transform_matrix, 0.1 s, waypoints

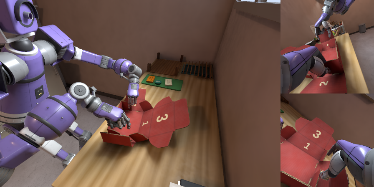R 523 -103 926, 18 0 -98, 98 -1 18, 43, tips 15 7 125, 15 87 125, 6 43 74, -10 40 66. L 507 105 860, -10 -28 -95, -28 93 -24, 0, tips 13 -42 123, 17 -53 125, 6 -45 63, -10 -44 55. Base. Camera 691 -450 1372, -16 79 -59, 98 19 -2
right matrix: 0.012 0.984 0.180 0.523 1.000 -0.012 0.000 -0.103 0.002 0.180 -0.984 0.926; gripper: 0.043; thumb: 0.015 0.007 0.125; index: 0.015 0.087 0.125; middle: 0.006 0.043 0.074; ring: -0.010 0.040 0.066
left matrix: -0.954 -0.280 -0.102 0.507 -0.243 0.929 -0.280 0.105 0.173 -0.242 -0.955 0.860; gripper: 0.000; thumb: 0.013 -0.042 0.123; index: 0.017 -0.053 0.125; middle: 0.006 -0.045 0.063; ring: -0.010 -0.044 0.055
base: 0.000 0.000 0.000

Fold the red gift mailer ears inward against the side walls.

right matrix: 0.005 0.984 0.178 0.522 1.000 -0.005 -0.003 -0.104 -0.003 0.179 -0.984 0.909; thumb: 0.015 0.007 0.124; index: 0.015 0.086 0.125
left matrix: -0.954 -0.281 -0.102 0.507 -0.243 0.929 -0.281 0.106 0.173 -0.243 -0.954 0.858; thumb: 0.018 -0.069 0.110; index: 0.022 -0.022 0.109; ring: -0.010 -0.044 0.056
base: 0.000 -0.001 0.001
